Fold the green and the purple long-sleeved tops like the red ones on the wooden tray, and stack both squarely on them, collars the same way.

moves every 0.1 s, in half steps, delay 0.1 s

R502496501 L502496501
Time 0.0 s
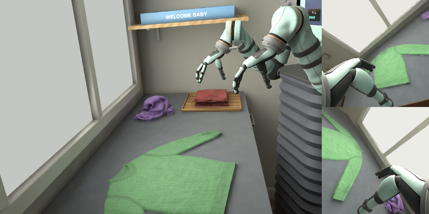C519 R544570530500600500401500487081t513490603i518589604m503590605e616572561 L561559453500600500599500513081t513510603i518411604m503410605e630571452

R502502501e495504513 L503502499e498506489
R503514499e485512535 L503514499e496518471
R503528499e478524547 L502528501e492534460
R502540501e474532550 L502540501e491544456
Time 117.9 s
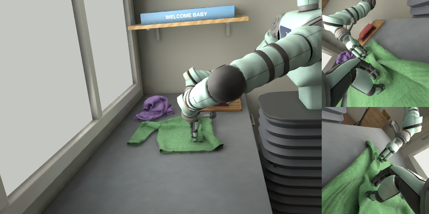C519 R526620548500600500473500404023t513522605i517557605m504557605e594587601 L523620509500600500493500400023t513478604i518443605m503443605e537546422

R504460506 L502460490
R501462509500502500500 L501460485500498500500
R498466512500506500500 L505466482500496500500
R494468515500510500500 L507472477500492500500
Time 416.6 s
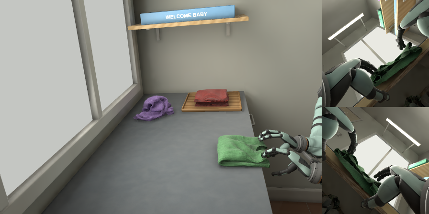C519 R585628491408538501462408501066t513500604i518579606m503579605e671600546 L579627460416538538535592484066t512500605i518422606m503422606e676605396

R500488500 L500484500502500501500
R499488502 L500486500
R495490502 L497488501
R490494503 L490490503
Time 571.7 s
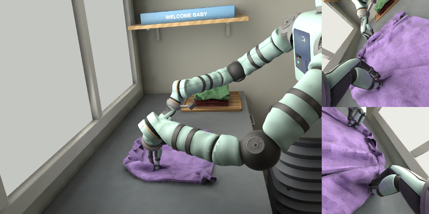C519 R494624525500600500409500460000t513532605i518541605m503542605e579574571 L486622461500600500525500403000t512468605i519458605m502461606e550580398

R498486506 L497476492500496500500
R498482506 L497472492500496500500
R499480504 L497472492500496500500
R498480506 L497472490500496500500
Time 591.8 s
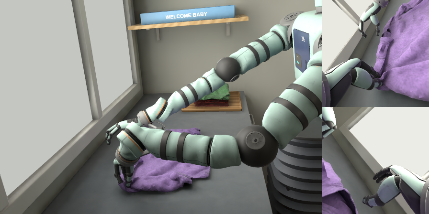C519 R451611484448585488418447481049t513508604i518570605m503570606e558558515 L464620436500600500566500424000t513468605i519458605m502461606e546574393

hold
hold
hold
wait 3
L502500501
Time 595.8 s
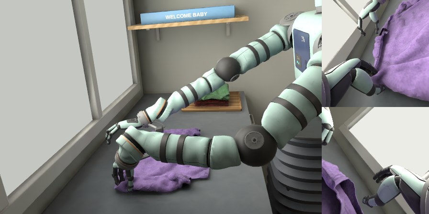C519 R451611484448585488418447481049t513508604i518570605m503570606e558557514 L463622435500600500566500425024t513479604i517442605m504443605e546574394

R509488510e502528552 L504490501
R521490517501500498500t500506500i500495500m500495500e505536577 L504486501
R529488524500498496500t500504500i500495500m500495500e509532585 L504480501i500499500
R535482531501498492500t500501500i500499500m500499500e509522583 L504474501501498503500
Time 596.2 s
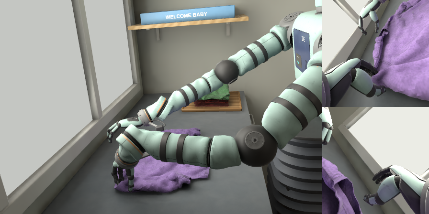C519 R452609486449585489417448481040t513513604i518566605m503566606e558563525 L463621435500600500566500425033t513483604i517438605m504438605e546574394

R538480534502500490500t500508499i500495499m500497499e511512577 L502472501503498503500
R540478536502500490500t500499500i500499500m500499500 L502470501503498503500
R541480539502498490500t500507499i500495499m500496499 L504472500503496503500
R539484543500498489500t500499500i500500501m500499500 L504476500505496504500
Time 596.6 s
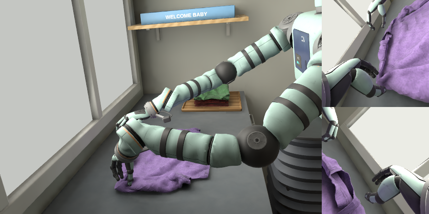C519 R460606494455589491414454480031t513518604i518561605m503563605e561567544 L463615435498600502567502425034t513484604i517437605m504438605e547573392

R535484543501500487500t500506500i500497500m500498500 L505476504505496504500
R534486545503500486500t500498501i500502501m500501501 L508476514508492507500
R536488546503498486500i500501500m500501500 L513478522509488510500
R535488548502498484500 L520480533511484511500
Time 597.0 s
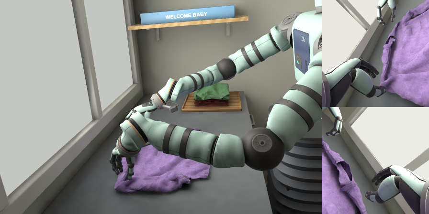C519 R468604503463593492410463479027t513521604i518560605m503561605e565566557 L464611437494600506570508429034t513484604i517438605m504438605e549574389

R535490550503498482500 L523480545512482513500
R533492549505498482500e505466543 L525484552513480516500
R529492547505496482500 L524488554513480518500
R528492545504496484500 L520490555513482518500
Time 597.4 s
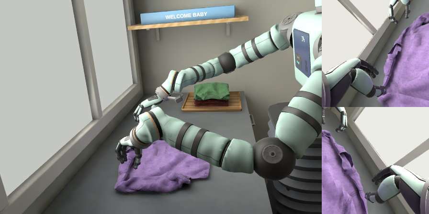C519 R475603513474596494407473477031t513518605i518561605m503562605e567561568 L467607444485598512576519438034t513484604i517438605m504438605e555581389

R525494542503498486500 L519494552511484515500
R524498539503498486500 L517500551510486514500
R522500538503496486500 L514502553508488514500
R521500536502496488500 L514506553508488514500
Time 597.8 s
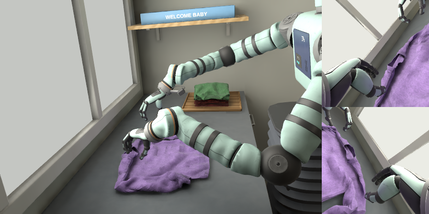C519 R482603524487599497405486474031t513518605i518561605m503562605e570556575 L471606458469594518581535453034t513484604i517438605m504438605e561589397

R519502535504496491500 L514508553507486515500
R518504532504496491500 L514512553505486515500
R516504530504496491500 L514514553506488513500e526520555
R512504524503496493500 L513514545505490510500e514510535
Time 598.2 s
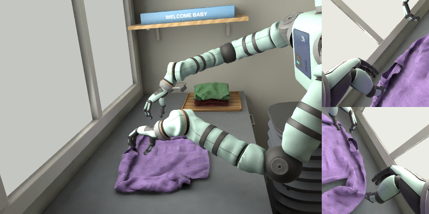C519 R486604532495600498405494470031t513518605i518561605m503562605e572553580 L473609470458589519581546463034t513484604i517438605m504438605e568596409

R508504518502496494500 L512512537503494510500e506504524
R505502510 L508508524502496507500e501500513
R504500506501498498500 L504504512e497498507
L502500505e497498503
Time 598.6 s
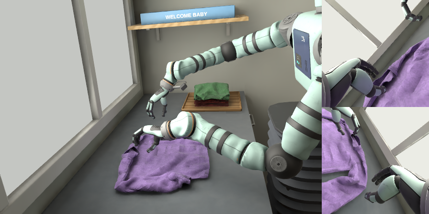C519 R488606536499600500405499468031t513518605i518561605m503562605e573552582 L475612478451585519579552469034t513484604i517438605m504438605e570598415

Le497498501
hold
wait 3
R501498496 L501498496
L501498496502498501500
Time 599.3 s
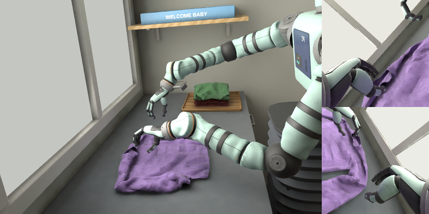C519 R488606537500600500406500467031t513518605i518561605m503562605e573552582 L475612479451585519579553469034t513484604i517438605m504438605e570598415

R503496497
L501496498500500500500
hold
L501498498t500499500i500499500
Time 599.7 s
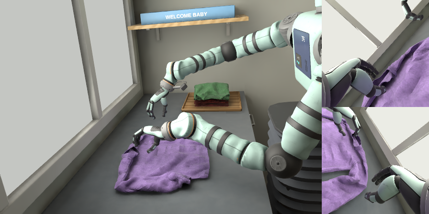C519 R488606536500600500406500467031t513518605i518561605m503562605e573552582 L475612479451585519579553470034t513484604i517438605m504438605e571598415

L499504497502500505500i500501500m500501500e497498492
L497508497503500510500e498500489
L493514495505500515500e501500492
L489518496508500518500e507504503
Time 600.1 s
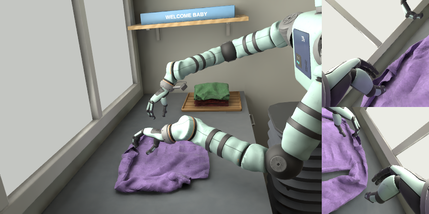C519 R488606536500600500406500467031t513518605i518561605m503562605e573552582 L474614478446582520577557471032t513483604i517438605m504438605e570598414

L484518496506500517500
L484516496505500515500
L485510501505500510500
L484508503503500508500
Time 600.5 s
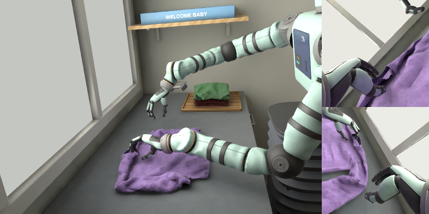C519 R488606536500600500406500467031t513518605i518561605m503562605e573552582 L470618478437574524569567474032t513483604i517438605m504439605e572599416

L480504503502500507500
L478502502502500505500
L484498503
L490496503
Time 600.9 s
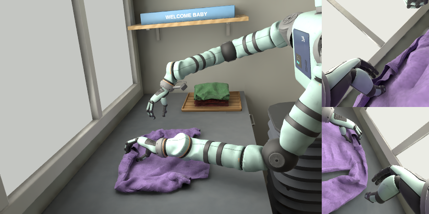C519 R488606536500600500406500467031t513518605i518561605m503562605e573552582 L465620479434571525566571475032t513483604i517438605m504439605e572598422

L494496500
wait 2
L503496499
Lt500498500i500502500m500503500
Lt500495500i500504500m500505500
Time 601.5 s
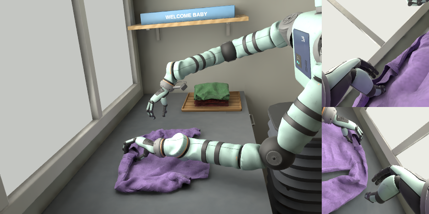C519 R488606536500600500406500467031t513518605i518561605m503562605e573552582 L463620479434571525566571475032t513483604i517439605m504439605e570597424

Li500504500m500505500
Lt500496500i500504500m500505500
Lt500496500i500504500m500505500
Li500504500m500505500
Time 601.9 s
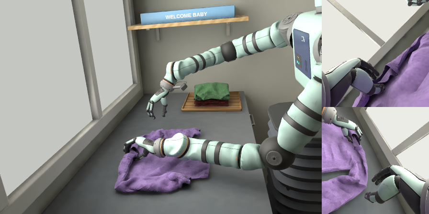C519 R488606536500600500406500467031t513518605i518561605m503562605e573552582 L463620479434571525566571475022t513478604i517443605m504445605e570597424

Lt500496500i500504500m500505500
Lt500496500i500504500m500505500
Lt500496500i500504500m500505500
Lt500496500i500504500m500505500
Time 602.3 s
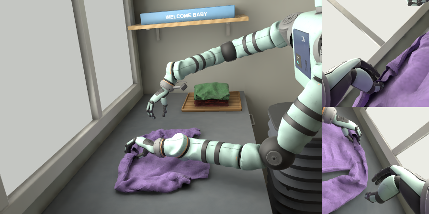C519 R488606536500600500406500467031t513518605i518561605m503562605e573552582 L463620479434571525566571475012t513474604i517448605m504451605e570597424

Lt500496500i500504500m500505500
Lt500496500i500505500m500505500
Lt500496500i500505500m500505500
Lt499496500i500505500m500506500
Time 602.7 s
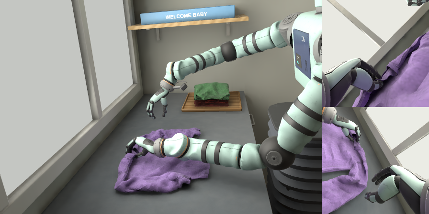C519 R488606536500600500406500467031t513518605i518561605m503562605e573552582 L463620479434571525566571475002t513469604i517453605m504457606e570597424

Lt499496500i500505500
Lt500495500i500505499m500504499
Lt500493500i500506499
Lt500494499i500503499
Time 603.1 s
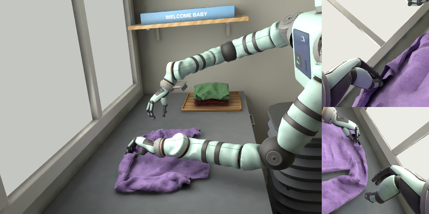C519 R488606536500600500406500467031t513518605i518561605m503562605e573552582 L463620479434571525566571475000t513468606i518457606m503459607e570597424

Lt501488496i499508497m500506497
Lt501480492i499513495m501508496
Lt502474489i498516493m501509495
hold
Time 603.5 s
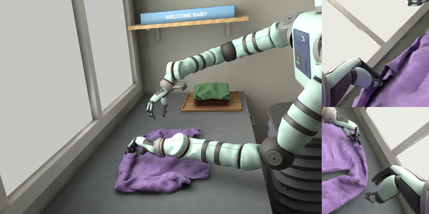C519 R488606536500600500406500467031t513518605i518561605m503562605e573552582 L463620479434571525566571475000t513468606i518459605m503461606e570597424

Lm500509495
Lt501475489
hold
hold
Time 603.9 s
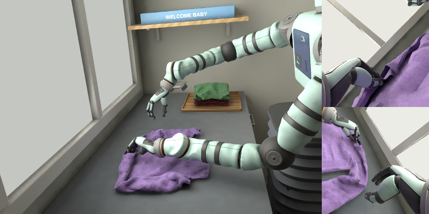C519 R488606536500600500406500467031t513518605i518561605m503562605e573552582 L463620479434571525566571475000t514467606i518460605m504462605e570597424

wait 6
L501492498
L498486499498500499500
L494478500497500497500
L492474499498500493500
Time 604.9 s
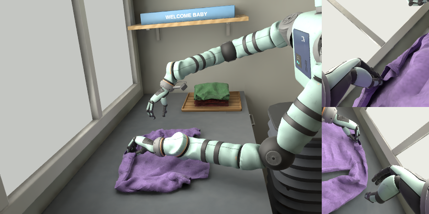C519 R488606536500600500406500467031t513518605i518561605m503562605e573552582 L463619479434571525566570474000t514466605i518460605m504463605e569597423

L489474502498500493500
L486476503497500492500
L481482504497500490500
L480488503497500490500
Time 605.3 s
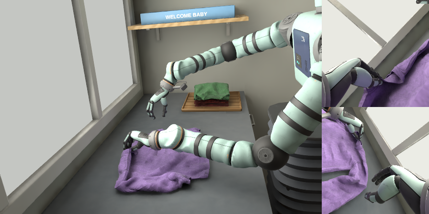C519 R488606536500600500406500467031t513518605i518561605m503562605e573552582 L461615480438574523570567474000t514466605i518460605m504463605e563594420

L477492504495500490500
L474492505495500490500
L474494507497500490500
L474496507497500490500
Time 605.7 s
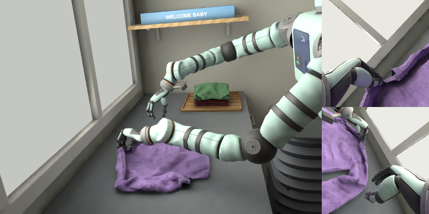C519 R488606536500600500406500467031t513518605i518561605m503562605e573552582 L455613481444580521575560471000t514466605i518460605m504463605e555588420

L476498506497500492500
L481502506497500492500
L483508504498500493500
L481512504498500495500
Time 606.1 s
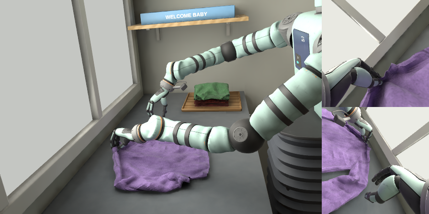C519 R488606536500600500406500467031t513518605i518561605m503562605e573552582 L449614483450584519579554470000t514466605i518460605m504463605e549581424

L483516504498500495500
L489516502
L494510500
L498504499
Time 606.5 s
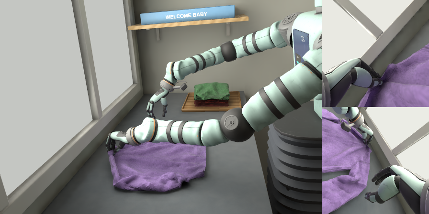C519 R488606536500600500406500467031t513518605i518561605m503562605e573552582 L445618484453586518581551469000t514466605i518460605m504463605e545576429

L501500498499500497500
hold
L503496497500500500500
hold
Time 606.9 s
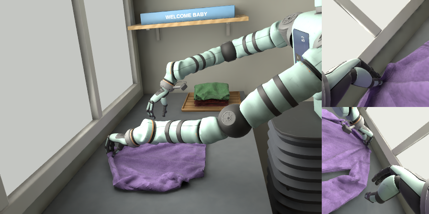C519 R488606536500600500406500467031t513518605i518561605m503562605e573552582 L445619484454587518581550469000t514466605i518460605m504463605e544574431

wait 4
L503494497
hold
hold
hold
Lt501479491i498511495m500503497
Lt500492496i499500499m500494500
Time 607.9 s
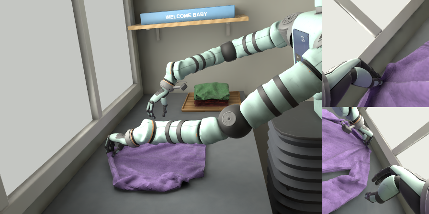C519 R488606536500600500406500467031t513518605i518561605m503562605e573552582 L445619484453587518581550469000t514466605i518460605m504463605e544574430

Lt499507498i501488501m500483500
Lt499514499i500484500m500480501
L504494500t499515500i500484499m501482500
Lt500510500i499491499m500491500
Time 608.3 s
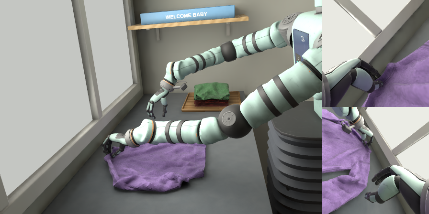C519 R488606536500600500406500467031t513518605i518561605m503562605e573552582 L445619484453587518581550469013t513473604i518448605m503447605e544574430

Lt500504500i500497500m500498500
L503496497
hold
Lt500499500
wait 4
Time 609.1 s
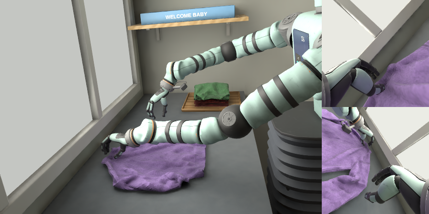C519 R488606536500600500406500467031t513518605i518561605m503562605e573552582 L445619484453587518581550469024t513479604i518442605m503442605e544574430

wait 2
L498492499t500504500i500496500m500496500
L494488500
L490480498
L489472496
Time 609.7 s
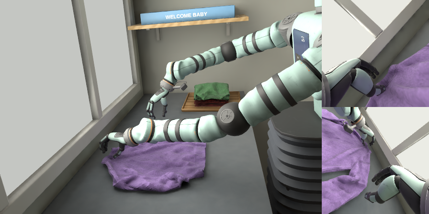C519 R488606536500600500406500467031t513518605i518561605m503562605e573552582 L443618484454587518581550469030t513482604i518439605m503439605e544573431

L496456488498504495500
L508446479496506488500e478484445
L516458470495508485500
L517470461494510487500
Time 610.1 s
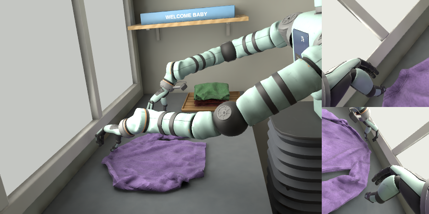C519 R488606536500600500406500467031t513518605i518561605m503562605e573552582 L443609481459590517583544466032t513483604i518438605m503438605e540570425

L517476455494512487500
L518480451494512487500
L521482446493514489500
L521484439493514489500
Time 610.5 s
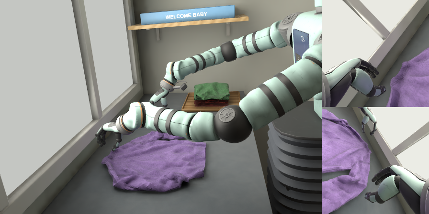C519 R488606536500600500406500467031t513518605i518561605m503562605e573552582 L446605471469594516583535457032t513483604i518438605m503438605e538568411

L522486436494512487500
L522486436494512487500
L522490438493514489500
L522494442493512489500
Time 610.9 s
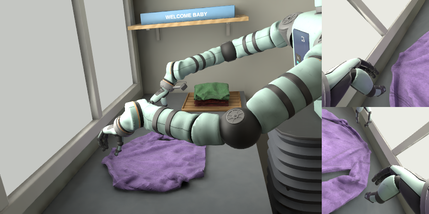C519 R488606536500600500406500467031t513518605i518561605m503562605e573552582 L451603457479597513581525447032t513483604i518438605m503438605e539565397

L523494445493510489500
L522494446493510491500
L522496446493512491500
L522498446493510491500
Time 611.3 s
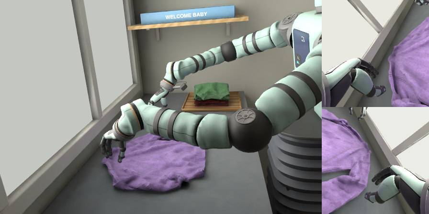C519 R488606536500600500406500467031t513518605i518561605m503562605e573552582 L456603445487599510578516439032t513483604i518438605m503438605e541562387

L524498447493510491500
L524498447493510491500
L524500449493510491500
L525500452493508491500
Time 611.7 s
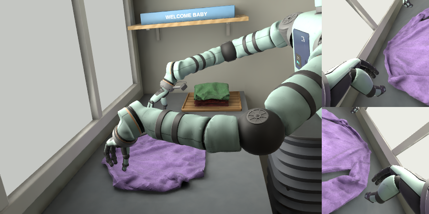C519 R488606536500600500406500467031t513518605i518561605m503562605e573552582 L461603433494600505573508432032t513483604i518438605m503438605e544559380

L522500459492506493500
L517500468493506495500
L513498477497504497500
L509498488499502497500
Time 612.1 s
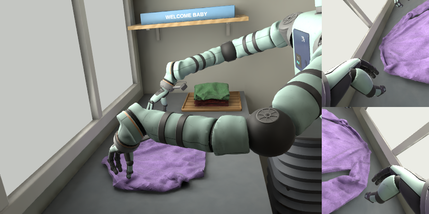C519 R488606536500600500406500467031t513518605i518561605m503562605e573552582 L465604424499600501570501429032t513483604i518438605m503438605e546557375

L505498493
hold
hold
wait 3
L503498503
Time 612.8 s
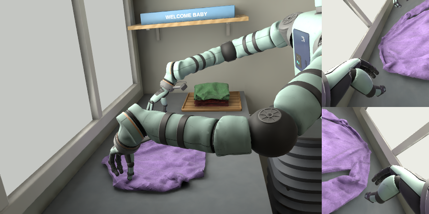C519 R488606536500600500406500467031t513518605i518561605m503562605e573552582 L466604423500600500570500428032t513483604i518438605m503438605e547557374

hold
L501496503
hold
hold
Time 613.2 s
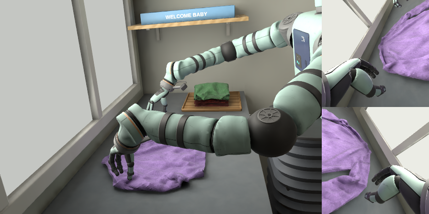C519 R488606536500600500406500467031t513518605i518561605m503562605e573552582 L466604424500600500570500428032t513483604i518438605m503438605e547557374

R497498497 L500498506t500501500i500499500m500499500
R488498491499502502500 L496500516501498503500
R480500484499502504500 L489504528503496503500
R474504479498502506500 L484508537503496503500
